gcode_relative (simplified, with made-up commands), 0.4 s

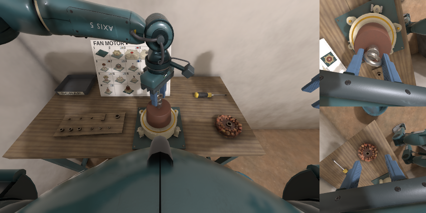R 310 -389 293, 1 3 -100, -94 35 0, 52. L 392 5 196, 0 0 -100, -82 57 0, 39. Base. Head 0 50. Camera 106 0 490, 64 0 -77, 0 -100 0

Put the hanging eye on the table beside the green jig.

T2 G91 G1 X0.4 Y0.1 Z3.2 A0.0 B0.0 C0.3 S29.7
